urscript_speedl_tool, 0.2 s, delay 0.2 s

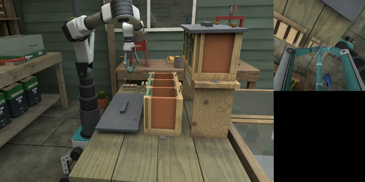R -55 362 1328, 0 100 -2, -99 1 11, 0, tips 0 -8 199, 3 3 199, -4 2 199. Base. Camera 500, -1 36 93, 100 2 0

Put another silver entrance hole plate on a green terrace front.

speedl(in_tool([0.207, -0.071, -0.082, 0.03, 0.09, 0.00]), a=5)
rq_move(233)
set_thumb([0.000, 0.000, 0.000])
set_index([0.000, 0.000, 0.000])
set_middle([0.000, 0.000, 0.000])
set_base([0.000, 0.000, 0.00])
